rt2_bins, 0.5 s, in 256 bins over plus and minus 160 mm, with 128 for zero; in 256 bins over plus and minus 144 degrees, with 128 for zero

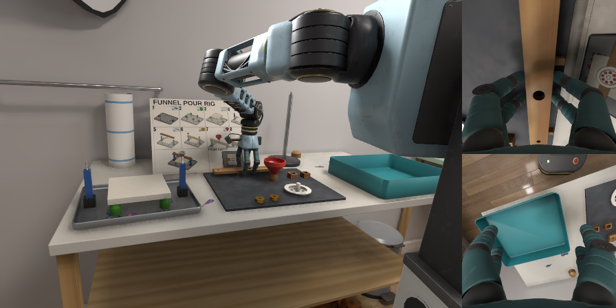R 441 -208 289, 0 0 -100, 0 100 0, 112, tips 19 -66 131, 19 66 131, -19 66 131, -19 -66 131. L 552 286 31, 0 0 -100, 96 29 0, 35, tips 18 26 131, 19 -26 131, -19 -25 131, -19 26 131. Base. Camera -390 389 338, 96 -4 -26, -3 -100 6

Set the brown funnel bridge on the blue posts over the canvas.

0 128 128 128 128 128 128 0 128 128 128 128 128 128 128 128 128 128 128 128 127 129 148 128 128 128 216 128 121 126 128 139 124 128 138 124 128 117 124 128 128 128
